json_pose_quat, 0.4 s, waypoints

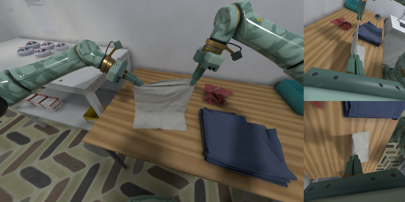R 558 -179 997, -9 25 -96, -100 -2 8, 2. L 558 54 988, -5 -83 -55, -100 3 5, 2. Base. Head 0 47. Camera 199 0 1253, 68 0 -73, 0 -100 0
{"right": {"position": [0.558, -0.179, 0.997], "rotation": [0.061, -0.703, 0.698, 0.121], "gripper": 0.002}, "left": {"position": [0.558, 0.054, 0.988], "rotation": [0.352, 0.623, -0.624, 0.315], "gripper": 0.002}, "base": [0.000, 0.000, 0.000], "head": [-0.001, 0.819]}

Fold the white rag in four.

{"right": {"position": [0.594, -0.181, 0.962], "rotation": [0.052, -0.703, 0.698, 0.127], "gripper": 0.000}, "left": {"position": [0.594, 0.057, 0.954], "rotation": [0.345, 0.629, -0.628, 0.300], "gripper": 0.000}}
